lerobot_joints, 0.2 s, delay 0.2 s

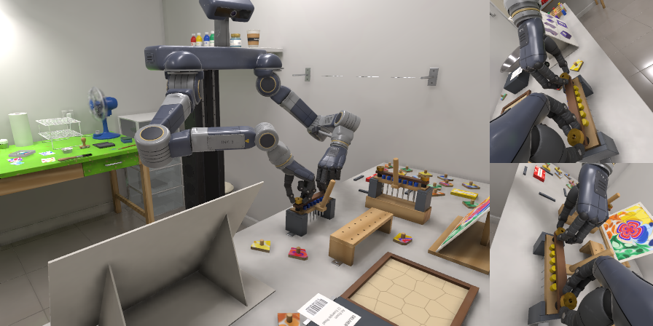R joints 49 64 -93 98 71 -55 -11, 469 -77 112, -1 0 -100, 51 86 0, 17, tips 15 30 124, 23 61 125, 6 64 126, -10 42 57, -21 41 52. L joints 39 51 -71 88 75 -76 -44, 473 70 113, 0 0 -100, -15 99 0, 18, tips 16 -29 124, 23 -63 125, 6 -61 125, -10 -42 57, -22 -42 51. Torso joints 614. Base. Camera 1007 -827 509, -69 66 -29, 70 72 -1
{"right_j1.pos": 48.5, "right_j2.pos": 64.2, "right_j3.pos": -92.6, "right_j4.pos": 98.4, "right_j5.pos": 71.3, "right_j6.pos": -54.8, "right_j7.pos": -11.2, "right_grip.pos": 18, "right_thumb_x.pos": 14.8, "right_thumb_y.pos": 29.8, "right_thumb_z.pos": 124.0, "right_index_x.pos": 23.3, "right_index_y.pos": 60.9, "right_index_z.pos": 125.1, "right_middle_x.pos": 6.2, "right_middle_y.pos": 63.5, "right_middle_z.pos": 125.5, "right_ring_x.pos": -9.6, "right_ring_y.pos": 41.6, "right_ring_z.pos": 56.9, "right_little_x.pos": -21.4, "right_little_y.pos": 40.9, "right_little_z.pos": 51.7, "left_j1.pos": 39.1, "left_j2.pos": 51.3, "left_j3.pos": -71.4, "left_j4.pos": 87.6, "left_j5.pos": 74.8, "left_j6.pos": -76.1, "left_j7.pos": -44.4, "left_grip.pos": 18, "left_thumb_x.pos": 16.2, "left_thumb_y.pos": -29.3, "left_thumb_z.pos": 124.1, "left_index_x.pos": 23.5, "left_index_y.pos": -62.8, "left_index_z.pos": 125.3, "left_middle_x.pos": 6.4, "left_middle_y.pos": -61.3, "left_middle_z.pos": 125.0, "left_ring_x.pos": -9.8, "left_ring_y.pos": -41.6, "left_ring_z.pos": 56.7, "left_little_x.pos": -22.0, "left_little_y.pos": -42.1, "left_little_z.pos": 51.4, "t1.pos": 614.0, "forward.pos": 0.0, "left.pos": 0.0, "turn_left.pos": 0.0}

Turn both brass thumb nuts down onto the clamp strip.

{"right_j1.pos": 43.5, "right_j2.pos": 51.7, "right_j3.pos": -90.3, "right_j4.pos": 108.9, "right_j5.pos": 26.2, "right_j6.pos": -76.0, "right_j7.pos": 48.1, "right_grip.pos": 3, "right_thumb_x.pos": 16.6, "right_thumb_y.pos": 41.6, "right_thumb_z.pos": 121.0, "right_index_x.pos": 22.4, "right_index_y.pos": 53.8, "right_index_z.pos": 123.1, "right_middle_x.pos": 6.0, "right_middle_y.pos": 54.9, "right_middle_z.pos": 122.3, "right_ring_x.pos": -10.6, "right_ring_y.pos": 42.3, "right_ring_z.pos": 56.4, "right_little_x.pos": -21.2, "right_little_y.pos": 41.3, "right_little_z.pos": 51.2, "left_j1.pos": 23.8, "left_j2.pos": 61.2, "left_j3.pos": -68.8, "left_j4.pos": 65.0, "left_j5.pos": 92.1, "left_j6.pos": -94.9, "left_j7.pos": -89.1, "left_grip.pos": 3, "left_thumb_x.pos": 15.8, "left_thumb_y.pos": -43.2, "left_thumb_z.pos": 120.2, "left_index_x.pos": 22.5, "left_index_y.pos": -56.5, "left_index_z.pos": 123.4, "left_middle_x.pos": 6.0, "left_middle_y.pos": -56.5, "left_middle_z.pos": 122.8, "left_ring_x.pos": -9.8, "left_ring_y.pos": -41.9, "left_ring_z.pos": 56.6, "left_little_x.pos": -21.6, "left_little_y.pos": -41.7, "left_little_z.pos": 51.6, "t1.pos": 613.8, "forward.pos": 0.0, "left.pos": -0.1, "turn_left.pos": 0.0}
